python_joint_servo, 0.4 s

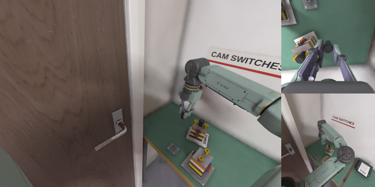R joints 39 109 -82 95 -71 95 82, 730 99 139, 1 0 -100, 41 91 0, 23. Torso joints 618. Base. Camera 231 48 548, 70 46 -55, 54 -84 0
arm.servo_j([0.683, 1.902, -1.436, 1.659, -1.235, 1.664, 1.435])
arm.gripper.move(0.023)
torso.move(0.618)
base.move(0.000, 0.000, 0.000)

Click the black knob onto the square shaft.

arm.servo_j([0.955, 1.915, -1.295, 1.923, -1.151, 1.695, 1.393])
arm.gripper.move(0.000)
